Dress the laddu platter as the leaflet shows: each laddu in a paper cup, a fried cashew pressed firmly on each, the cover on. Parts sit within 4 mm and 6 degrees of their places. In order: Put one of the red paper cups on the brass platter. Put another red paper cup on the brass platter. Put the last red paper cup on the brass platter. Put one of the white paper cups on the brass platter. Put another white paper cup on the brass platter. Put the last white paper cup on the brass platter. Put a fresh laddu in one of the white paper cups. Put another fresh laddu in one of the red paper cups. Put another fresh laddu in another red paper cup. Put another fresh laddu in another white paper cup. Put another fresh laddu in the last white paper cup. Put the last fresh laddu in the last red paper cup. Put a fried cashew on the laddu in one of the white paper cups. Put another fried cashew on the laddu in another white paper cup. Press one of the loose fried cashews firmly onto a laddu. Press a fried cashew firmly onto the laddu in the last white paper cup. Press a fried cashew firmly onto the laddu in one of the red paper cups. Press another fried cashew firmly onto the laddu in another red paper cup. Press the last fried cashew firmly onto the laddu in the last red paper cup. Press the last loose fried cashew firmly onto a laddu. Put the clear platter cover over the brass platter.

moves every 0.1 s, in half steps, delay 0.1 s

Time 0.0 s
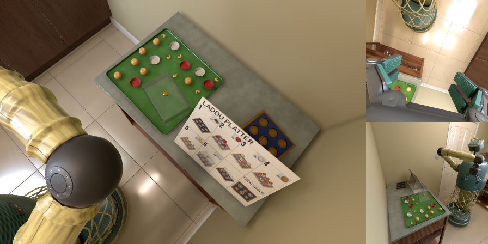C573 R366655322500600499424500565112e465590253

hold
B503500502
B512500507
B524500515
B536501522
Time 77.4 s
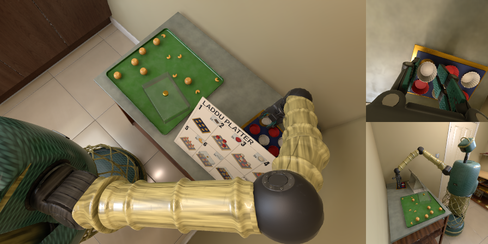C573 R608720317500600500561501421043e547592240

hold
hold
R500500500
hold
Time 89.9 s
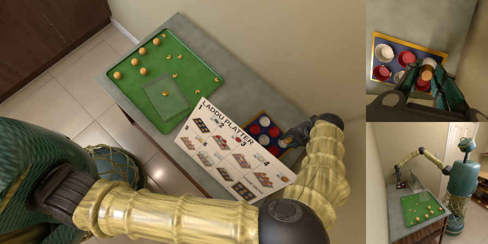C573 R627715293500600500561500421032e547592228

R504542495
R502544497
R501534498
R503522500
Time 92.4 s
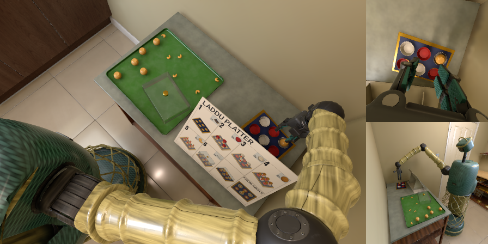C573 R614699299500600501563500422048e536576228

R398482556499484502500
R402494554499484502500
R406500552500484503500
R411504548502482501500e496496515
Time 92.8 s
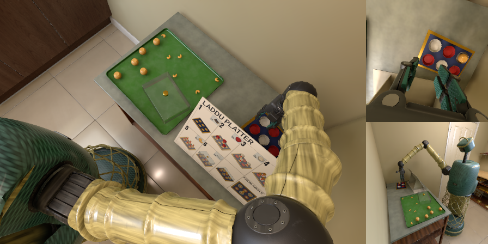C573 R588694313501600499572499430048e528567233

R416508545502482501500e489490522
R419512544502484504500e485486526
R411508548502484504500
R402498554502484501500
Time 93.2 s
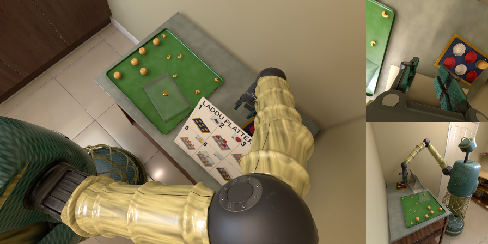C573 R572695322500600500579500439048e525564237

R395494554500484500500
R398496553500484500500e478482539
R402498554500484500500e478482543
R407500550500482503500e478486543
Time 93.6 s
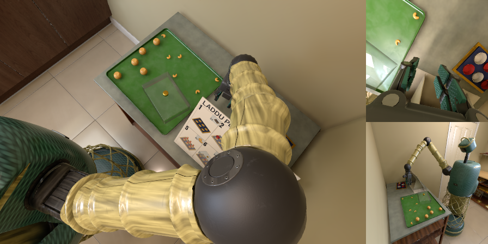C573 R550695333501600500586499449048e520560245

R408502549500482503500
R402500551502484501500
R399496554502484501500
R400498553502484501500e472488551
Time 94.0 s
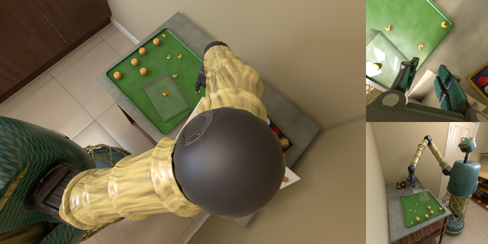C573 R530695344500600500592500460048e514556256

R406500552502484501500e468488556
R404500551500484500500e469492554
R404498551500484500500e470494553
R404500551500482503500e469496554
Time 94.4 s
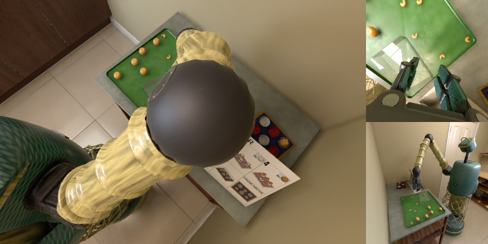C573 R507695357501600500596499473048e505553271

R403500552500482503500e479504552
R403504552502484501500e497518548
R406508552502486501500
R407518550502486501500
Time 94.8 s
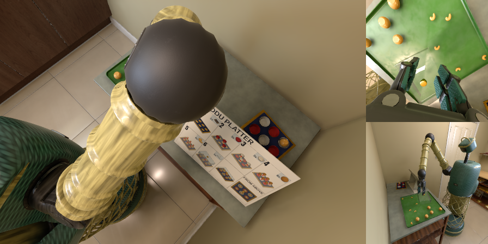C573 R486695368501600500599499485048e501555283

R407528550502490501500
R414542548500494500500
R430560540e455524586
R448572529500498503500e463528580
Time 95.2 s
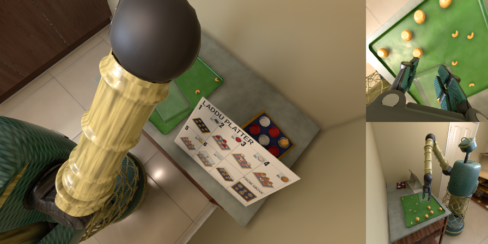C573 R469701377501600500600499492048e494557296

R470568517e477528560
R490554507e489524542
R499536502e495516524
R500522500e498510513
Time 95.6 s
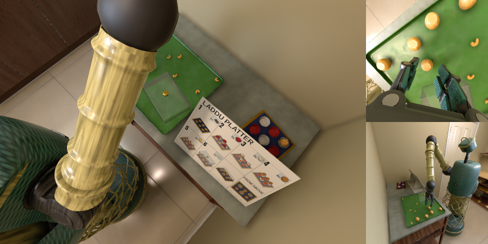C573 R462716381500600499600500493048e487564311

R500512500e498504506
Re499502504
R500502500
hold
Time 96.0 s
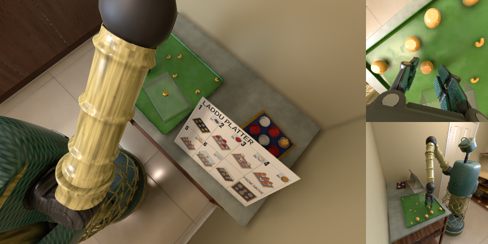C573 R462718381500600500600500492048e487564312

hold
hold
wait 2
R501500498
R502500497
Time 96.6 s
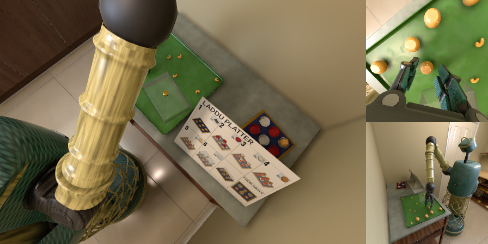C573 R462718381500600500600500492048e487565312

hold
hold
hold
R498506499
R498514496
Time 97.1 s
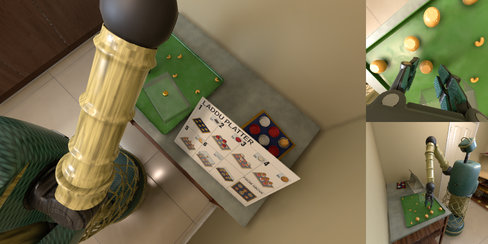C573 R462718381500600500600500492048e487564312

R498524499
R500528500
R500524500
R500516500
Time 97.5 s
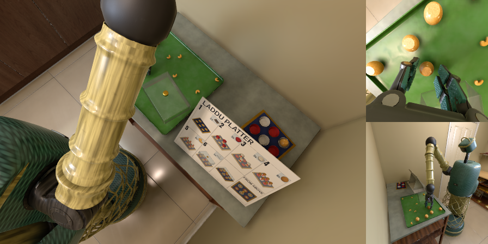C573 R462724380500600500600500493048e487567316

R500508500
R500506500
hold
hold
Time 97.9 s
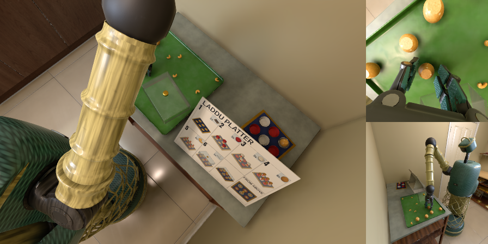C573 R462725380500600500600500492048e486568317

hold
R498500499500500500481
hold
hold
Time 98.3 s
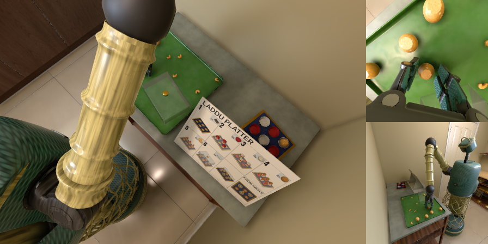C573 R462726380500600500600500492042e486568317

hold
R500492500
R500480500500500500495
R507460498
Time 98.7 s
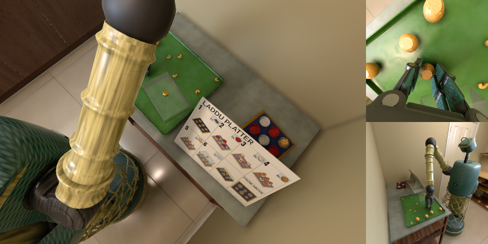C573 R462725380500600500600500492032e487568316

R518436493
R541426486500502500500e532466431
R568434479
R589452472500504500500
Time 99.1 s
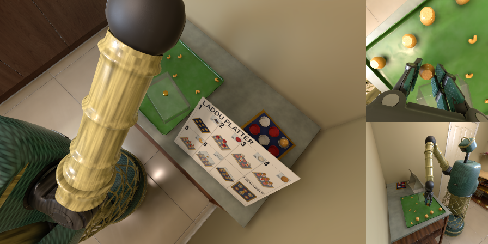C573 R466713379500600500600500492033e491562306

R600470470500510500500
R604484468498514499500e547498440
R604492468498516499500e540502450
R602496467498516499500e539504452
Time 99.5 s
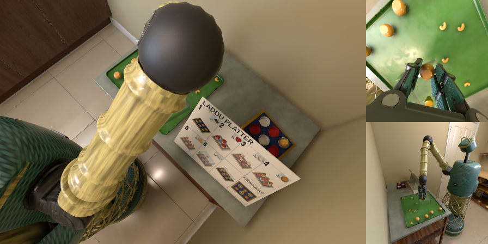C573 R487706372499600501599501486032e504561290

R603500462500516497500
R604502458500518497500
R599500454498518499500
R597498450498516499500e534506445
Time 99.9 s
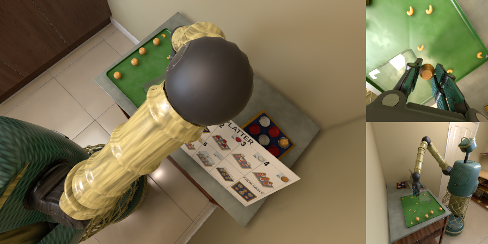C573 R509706364499600500596501473032e513562279

R595500446501516498500e526504445
R595500444501518498500e525506444
R592500441498518499500
R588498439498516499500
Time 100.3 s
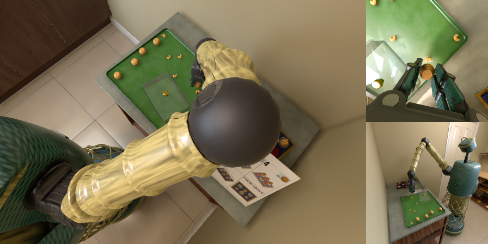C573 R530706353499600501592501461032e521564266

R589500434498516499500
R586500432498518499500e518506443
R584500431498518499500e514504448
R583498430500518497500e514506445
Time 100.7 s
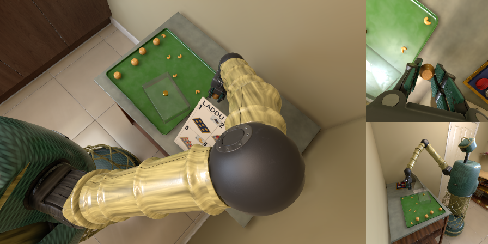C573 R549706339499600500587501450032e527567252

R581498428498516499500e514510445
R582498427498516499500
R581500428498518499500
R582500427498518499500
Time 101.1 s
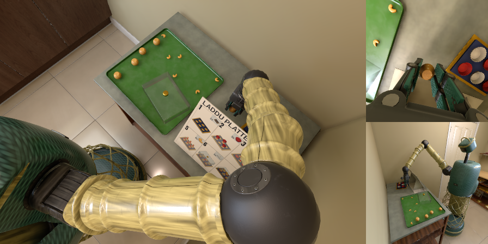C573 R567706324499600501580501440032e531570239

R581498428498516499500e511514456
R581498428500516497500e507512460
R581500428498518499500e509516462
R581500428498518499500e512520464
